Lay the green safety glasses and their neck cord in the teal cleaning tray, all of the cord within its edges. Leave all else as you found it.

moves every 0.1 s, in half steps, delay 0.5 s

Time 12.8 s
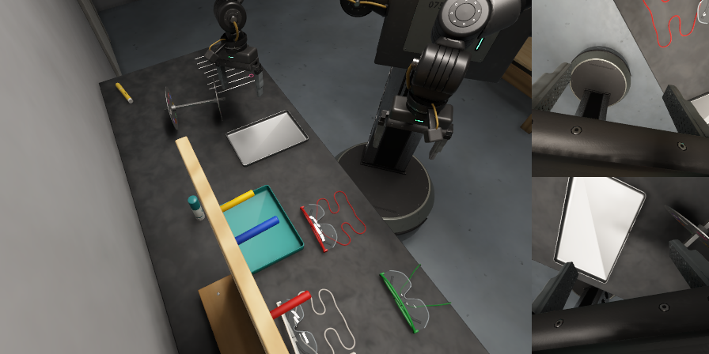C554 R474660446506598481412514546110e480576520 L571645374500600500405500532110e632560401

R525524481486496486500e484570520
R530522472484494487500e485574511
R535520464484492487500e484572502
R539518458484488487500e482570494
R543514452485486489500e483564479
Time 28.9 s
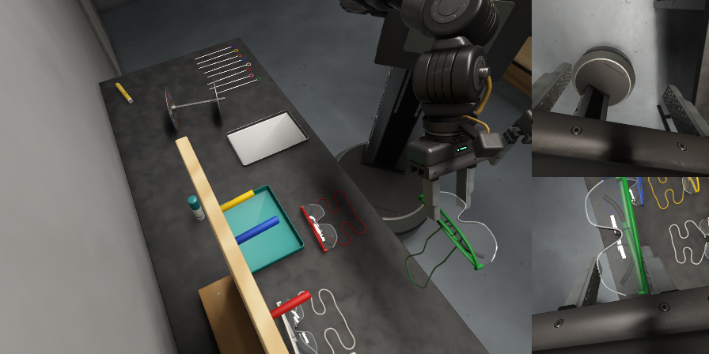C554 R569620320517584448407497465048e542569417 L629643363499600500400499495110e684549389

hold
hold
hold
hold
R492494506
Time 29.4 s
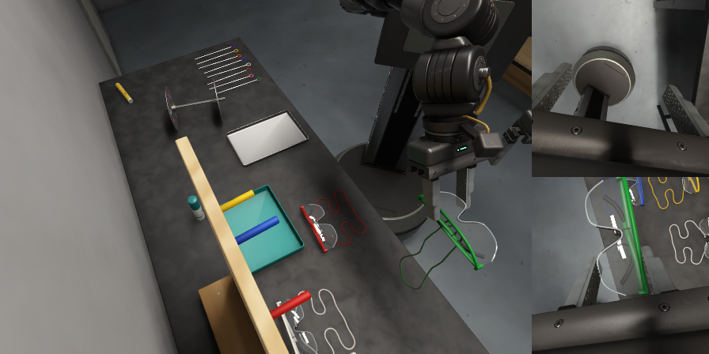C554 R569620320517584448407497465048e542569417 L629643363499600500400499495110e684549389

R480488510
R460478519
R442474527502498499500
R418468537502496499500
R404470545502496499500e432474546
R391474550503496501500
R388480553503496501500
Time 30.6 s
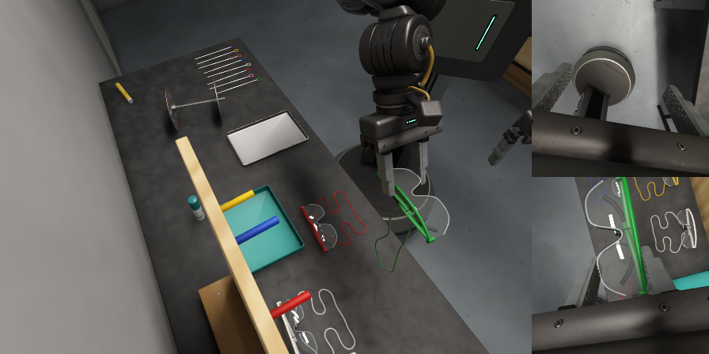C554 R546612331518585450408498462048e522563429 L629643363499600500400499495110e684549389

R391500550
R395500548503496501500
R404500545
R416500537501496502500
R427500533 L500500500
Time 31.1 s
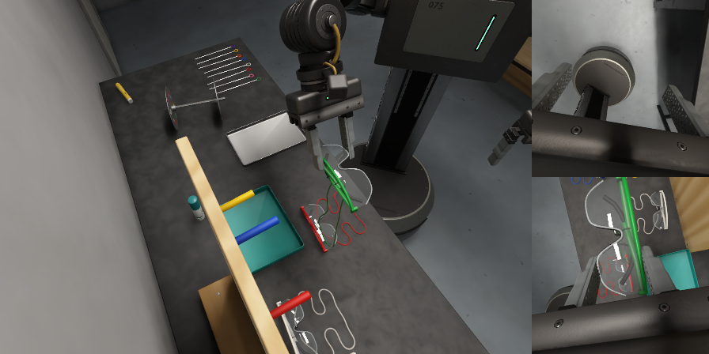C554 R519611343520585452409498459048e507563441 L629643363499600500400499495110e684549389

R440504527
R451514523502500499500e484518502
R466536517e474532500
R474560511
R485584506
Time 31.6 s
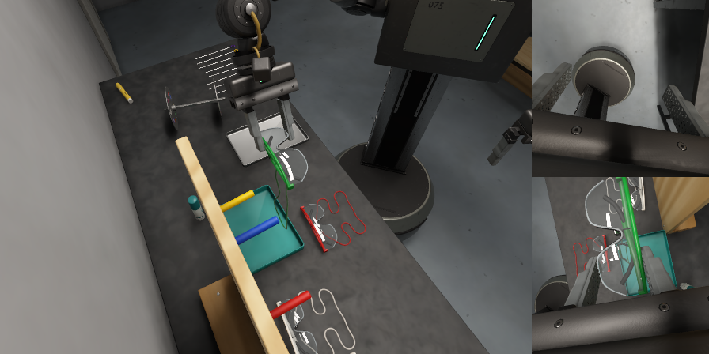C554 R496611353521586453410498456048e500564448 L629643363499600500400499495110e684549389

R493594503500498500500
R499600503
R502600499502500499500
R502602499
R502602499502500499500e476550504
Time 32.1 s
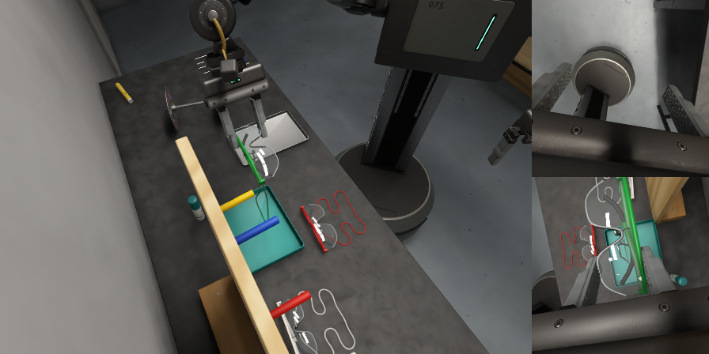C554 R486619358521586454410498456048e493571450 L629643363499600500400499495110e684549389

R500602500
R501602502502500499500
R500602500
R497602497
R485602489
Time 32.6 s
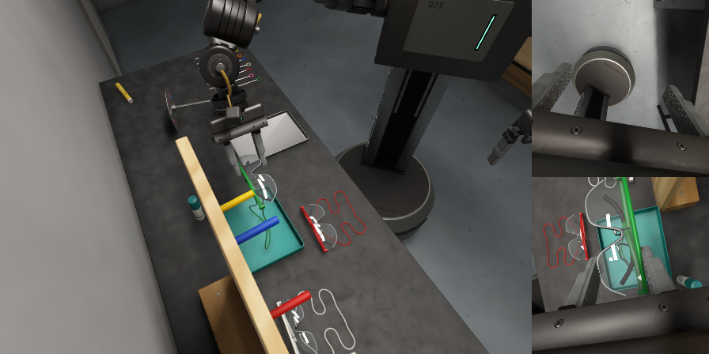C554 R486643358521587455411499455048e485585451 L629643363499600500400499495110e684549389

R471602482502500499500
R464598476
R465592473500500500500
R472576479e513550469
R484560487e510536478
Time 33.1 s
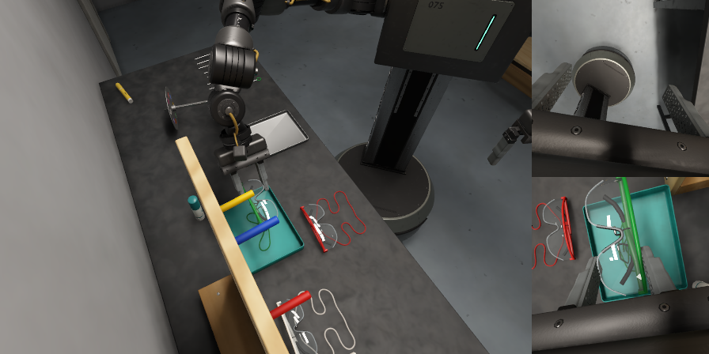C554 R485668357522587456411500455048e482598449 L629643363499600500400499495110e684549389

R491540495
R497526499
R500510500
hold
hold
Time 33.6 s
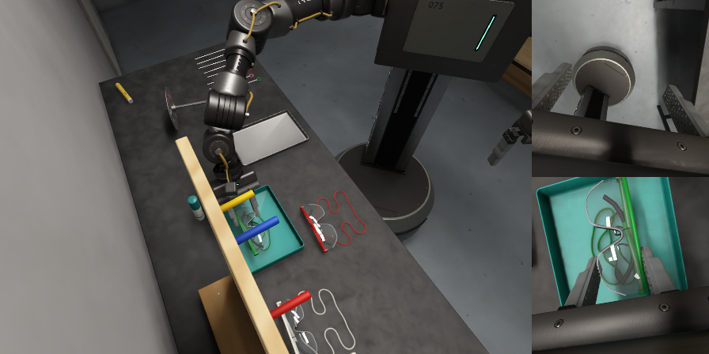C554 R478689352522587457411501455048e485611440 L629643363499600500400499495110e684549389

hold
hold
hold
hold
hold
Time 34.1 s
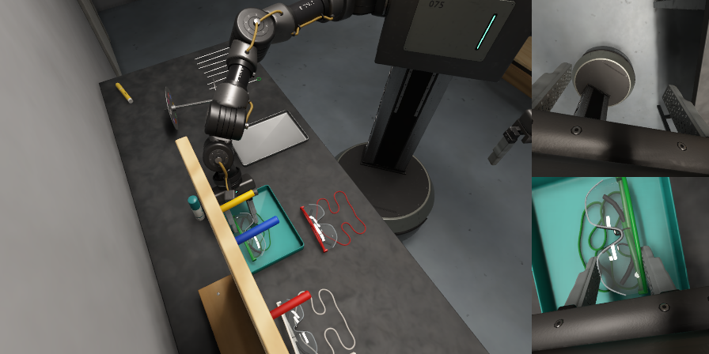C554 R477693352522587456411500455048e485613440 L629643363499600500400499495110e684549389

hold
hold
hold
hold
hold
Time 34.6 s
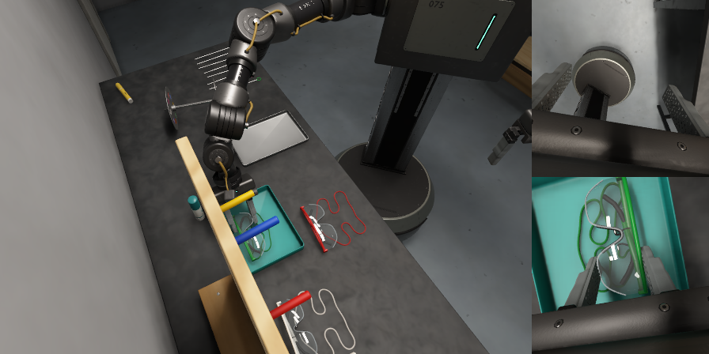C554 R477693352522587456411500455048e485613440 L629643363499600500400499495110e684549389

hold
hold
R503506501502500499518
hold
hold
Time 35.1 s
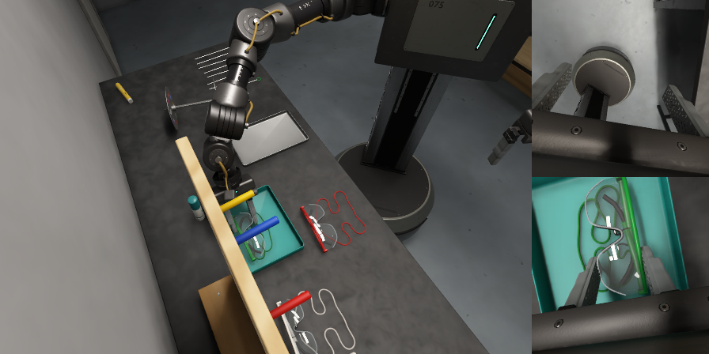C554 R477693352522587456411499455048e485613440 L629643363499600500400499495110e684549389

hold
R500494500
R500482504
R497464508
R494440516
R492422527500500500540
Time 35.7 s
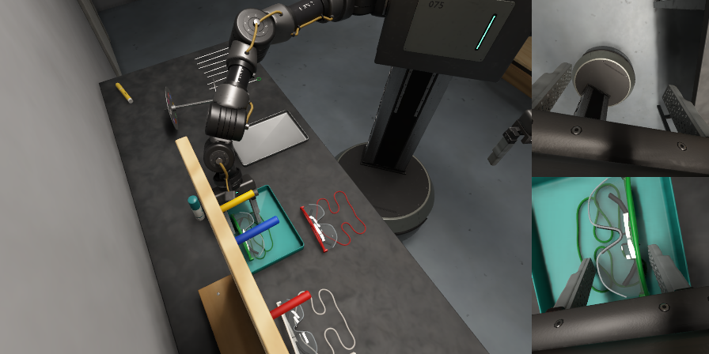C554 R477694352522587457411500455066e486613440 L629643363500600500400500495110e684549389

R495414545500500500540
R498418562500500500540
R502426571500498500538e468448579
R504438568
R505456552
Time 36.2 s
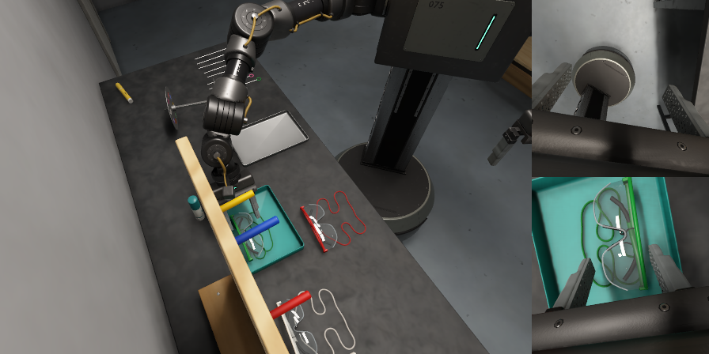C554 R476686354522587456410500455066e483607444 L629643363500600500400500495110e684549389

R503472533501500497500
R501486517
hold
hold
hold
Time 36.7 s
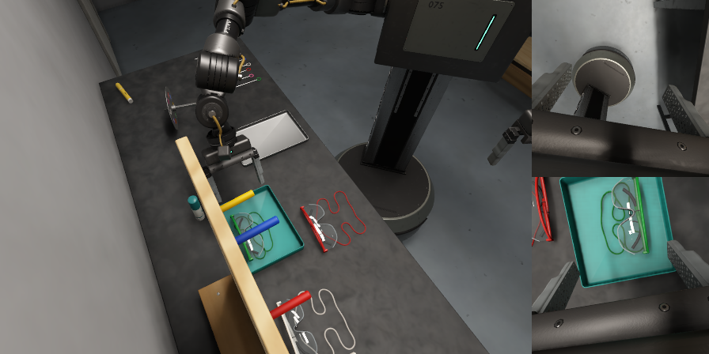C554 R476669368522587456411499455110e476597461 L629643363499600500400499495110e684549389

hold
hold
hold
hold
hold
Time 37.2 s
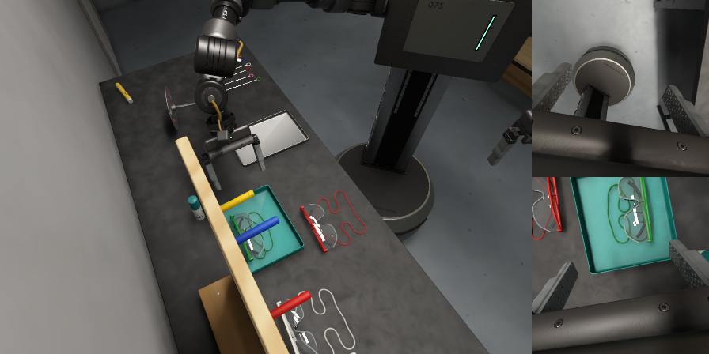C554 R476666371522587456411501455110e476596463 L629643363499600500400499495110e684549389

hold
hold
hold
hold
hold
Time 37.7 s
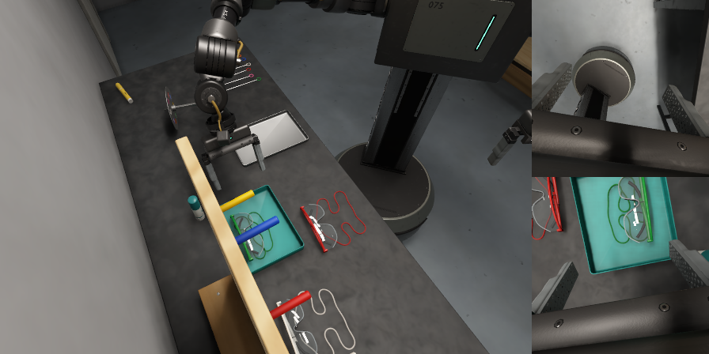C554 R477666371522587456411501455110e476596463 L629643363499600500400499495110e684549389

done
